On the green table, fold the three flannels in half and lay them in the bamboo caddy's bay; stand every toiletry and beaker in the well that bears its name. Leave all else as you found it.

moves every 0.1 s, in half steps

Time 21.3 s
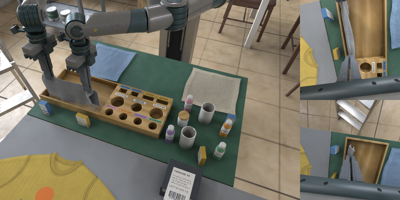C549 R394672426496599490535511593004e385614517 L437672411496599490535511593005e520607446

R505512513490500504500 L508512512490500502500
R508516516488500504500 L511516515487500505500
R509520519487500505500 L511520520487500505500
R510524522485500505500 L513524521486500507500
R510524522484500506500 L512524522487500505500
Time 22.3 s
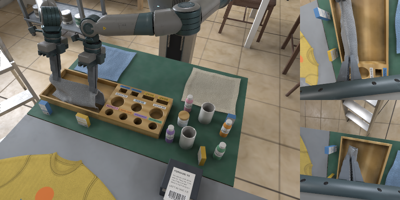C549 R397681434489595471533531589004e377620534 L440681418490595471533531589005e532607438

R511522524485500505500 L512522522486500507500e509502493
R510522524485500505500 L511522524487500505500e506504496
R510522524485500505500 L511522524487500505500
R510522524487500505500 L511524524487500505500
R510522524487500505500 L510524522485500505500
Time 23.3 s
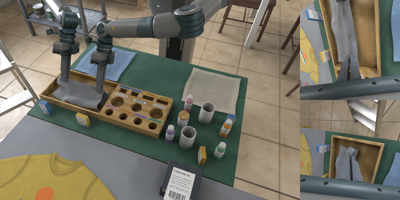C549 R401692443483587453530550581004e372627549 L443692428482586453530550581005e534609436

R510522524487500505500 L510522524488500504500
R510522524487500505500 L510522524488500504500
R510520524487500505500 L511522524488500504500
R510520522488500504500 L510520522488500504500
R509516519490500504500 L509516519490500504500
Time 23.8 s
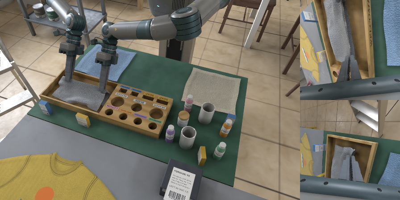C549 R402697448480581445528558576004e371632556 L445697432480582446528558576005e532612437

R506512516492500503500 L509512515492500503500
R506508511 L506508511495500502500
R503504508497500501500 L506504507
hold
L504500502
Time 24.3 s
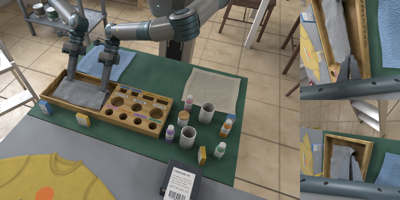C549 R403699450479579442528561574004e371633559 L446699434478579443528561574005e531613438

hold
hold
R503498503502500501500 L503498503
R504498506504500500500 L504498506503500499500
R503498508510500498500 L505500509508500497500
R504498510512500496500 L504500510512500496500
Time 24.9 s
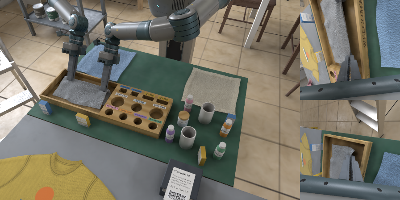C549 R403699451480581445528559576004e371633558 L446699435479581445528559576005e531613438

R504500510515500495500 L504500510515498495500
R504500512515500495500 L505498513515500495500
R503498514515500495500 L505498513516500494500e503494499
R505498515515500495500 L505498513516500494500
R505498515515500495500 L505498513516500494500
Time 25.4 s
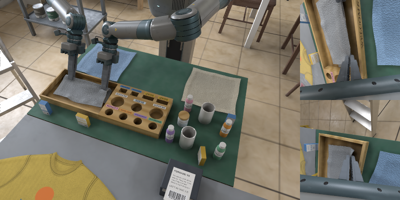C549 R404699454483587454530549582004e371631557 L446699438483587454530549581005e532612437

R505498515515500495500 L505500513513500495500
R504498510513502495500 L506500511512500496500
R503498508510500496500 L505500509510500498500
R504498506 L504498506
hold
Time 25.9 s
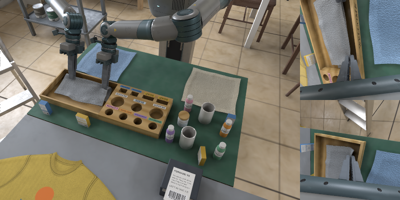C549 R404699455486591460531542585004e371630555 L447699440485590460532543585005e533613436

hold
L504500502501498498500
hold
hold
hold
R500492500499502502500e500492496 L503494499500500500500
